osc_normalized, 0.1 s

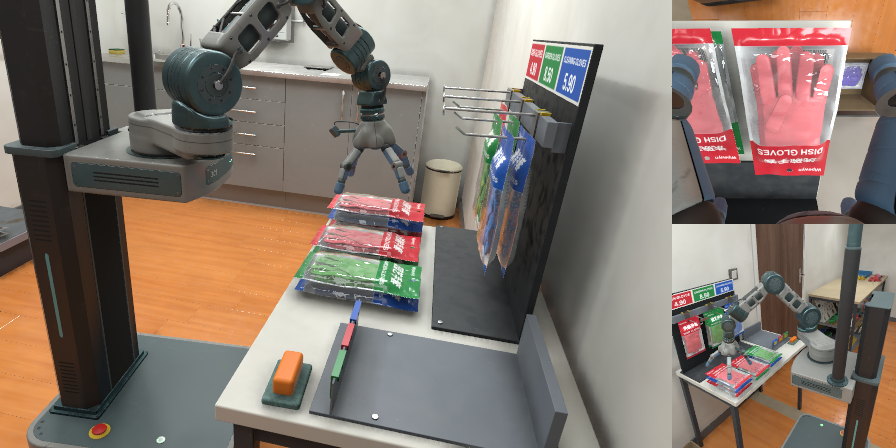R 523 181 128, 15 -2 -99, 77 63 10, 160, tips 0 -111 145, 112 0 145, 0 111 145, -112 0 145. Base. Camera 525 -979 489, -8 92 -38, 99 11 7

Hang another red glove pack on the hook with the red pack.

[-0.007, 0.013, -0.045, 0.007, 0.058, -0.001, -1.00, 0.000, 0.000, 0.000, 0.000, 0.000, 0.000, 0.000, 0.000, 0.000, 0.000, 0.000, 0.000, 0.000, 0.000, 0.000]
